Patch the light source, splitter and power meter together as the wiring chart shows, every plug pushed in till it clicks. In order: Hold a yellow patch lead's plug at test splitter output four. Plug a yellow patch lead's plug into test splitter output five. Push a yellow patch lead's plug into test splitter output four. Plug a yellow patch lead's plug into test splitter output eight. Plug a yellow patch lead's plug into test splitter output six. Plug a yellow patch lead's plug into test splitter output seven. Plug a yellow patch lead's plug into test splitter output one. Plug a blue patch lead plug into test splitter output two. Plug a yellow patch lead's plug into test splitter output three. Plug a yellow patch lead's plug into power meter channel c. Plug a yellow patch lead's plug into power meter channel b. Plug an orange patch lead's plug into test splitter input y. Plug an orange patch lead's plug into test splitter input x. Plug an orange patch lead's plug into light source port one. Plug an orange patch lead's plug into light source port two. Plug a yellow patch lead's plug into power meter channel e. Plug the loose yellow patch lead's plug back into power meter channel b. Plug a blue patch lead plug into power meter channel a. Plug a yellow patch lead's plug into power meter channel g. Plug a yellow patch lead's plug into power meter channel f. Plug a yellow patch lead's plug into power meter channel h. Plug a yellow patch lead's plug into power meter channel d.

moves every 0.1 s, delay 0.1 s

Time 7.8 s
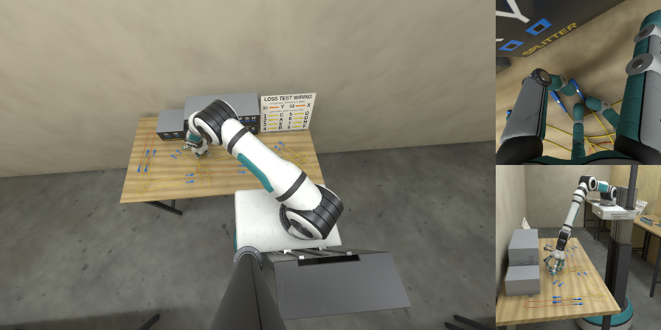C565 R422735387492595529525530408024t500480633i612464630m512516633r488516633l388464630e474593328

R501504499
Rm500501500
hold
hold
Rt500504500i501500499m498499501r502498501l499500499
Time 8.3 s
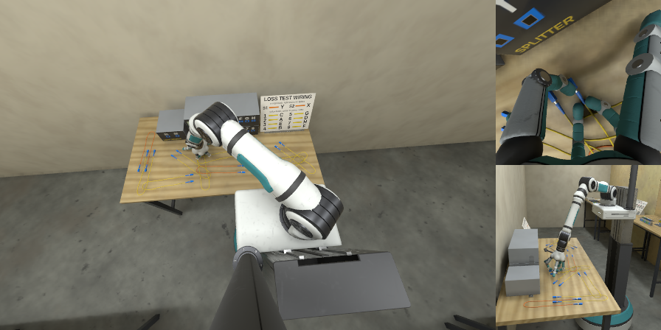C565 R422736387492595529525530408023t500480633i612464630m512515632r489515632l388464630e473595328

Rt500505500m497498501r503497501
Rt500505500m497497501
Rt500501499m498499500r501500500
Rt500503498i501499499m498499499r501499499l499499499
Rt500505497i498500502m497498498r503497498l502500502
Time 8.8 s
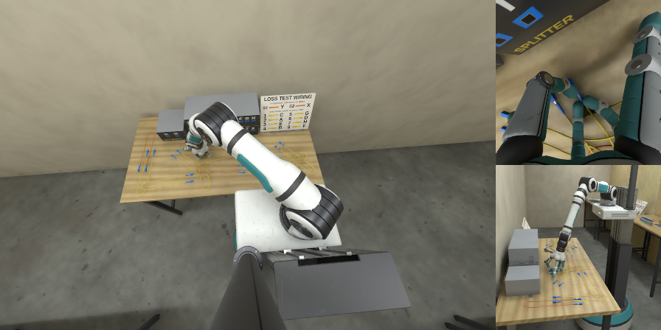C565 R422736387492595529525530408015t500485632i611464631m510512632r491512632l389464631e473595328

Ri494502505l506502505
Rt500502499i492503506l508503506
Rt500501500i494502505m498499499l506502505
Ri494502504l506502504
Ri494502504l506502504
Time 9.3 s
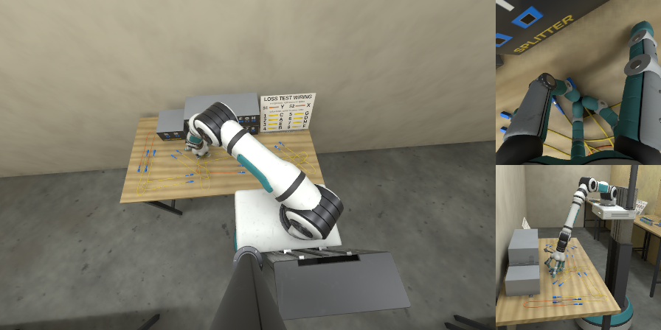C565 R422737387492595529525530408008t500490630i604466637m509510631r492510631l396466637e473595328

R501499500i496501503m498499500l504501503
R501495500i496501502l504501502
R501483500t500499501i499500501l501500501
R501464499i502499499m499500500r501500500l498499499
R501463499t500499501
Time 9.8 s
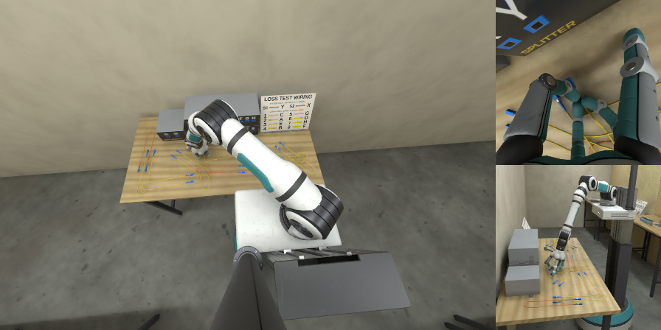C565 R422732387492595529525530408008t500490630i598468641m508510631r492510631l402468641e474593327

R501480499t500499501i507498495m499501500l493498495
R502496499500500500500i507498494r501501500l493498494
Rt500499501i507498494m500501500l493498494
Ri506498495l494498495
Rt500499501i506498495l494498495
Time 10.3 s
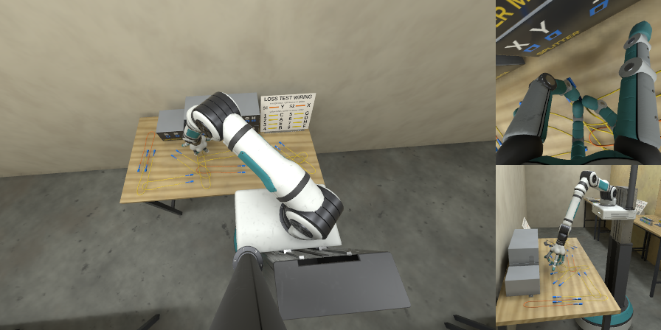C565 R422725387492595530525531408010t500489631i604466637m509511632r492510632l396466637e476585326

hold
Ri494502505l506502505
hold
Ri487504509l513504509
Ri487504508l513504508
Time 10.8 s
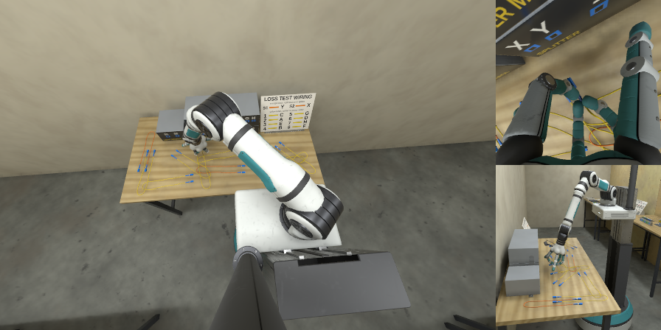C565 R422725387492595530525531408010t500488632i602467639m509511632r492511632l398467639e476585326

Ri486504508l514505508
Ri486505507l514505507
Ri486505506l514505506
Ri485505505l515505505
Ri485505505l515505505
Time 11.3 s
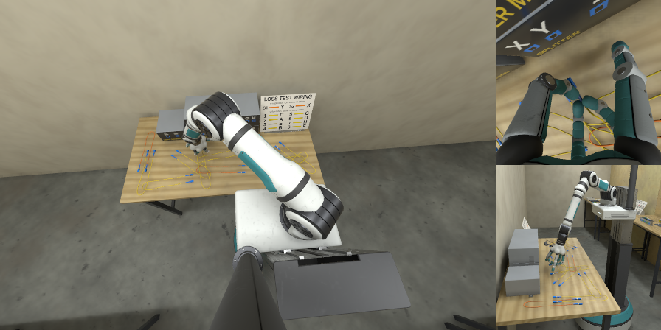C565 R422725387492595530525531408010t500488632i580474650m509511632r492511632l420474650e476585326

Ri485505504l515505504
hold
hold
Ri506498498l494498498
Ri487504501l513504501
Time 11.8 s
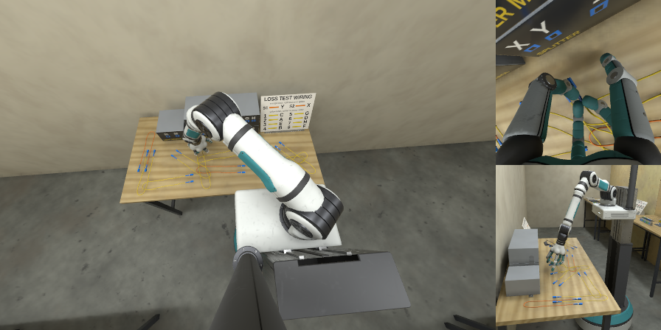C565 R422725387492595530525531408010t500488632i564479655m509511632r492511632l436479655e476585326

Ri485505501l515505501
Ri485505501l515505501
Ri485505500l515505500
Ri485505499l515505499
Ri485505498l515505498
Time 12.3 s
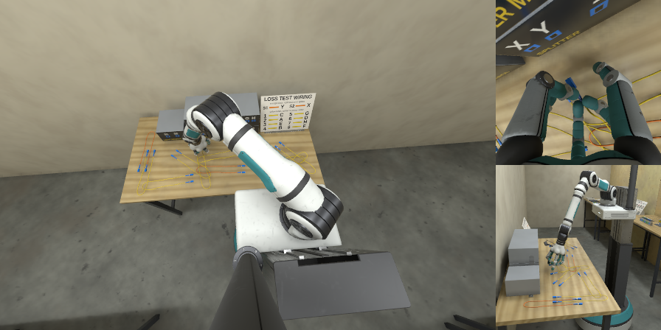C565 R422725387492595530525531408011t500488632i546485655m509511632r492511632l454485655e476585326

Ri485505497l515505497
hold
hold
Ri487504496l513504496
Ri487504495l513504496
